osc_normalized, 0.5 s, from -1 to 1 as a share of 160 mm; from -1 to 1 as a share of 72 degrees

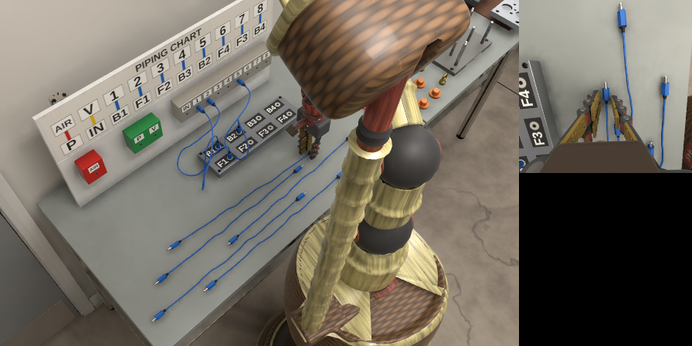R 457 -140 21, 1 -4 -100, -99 -17 -1, 22. Base. Camera -272 497 1287, 48 -30 -83, -50 -86 2

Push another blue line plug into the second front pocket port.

[0.002, 0.002, -0.002, 0.000, 0.000, 0.000, 0.99, 0.000, 0.000, 0.000]
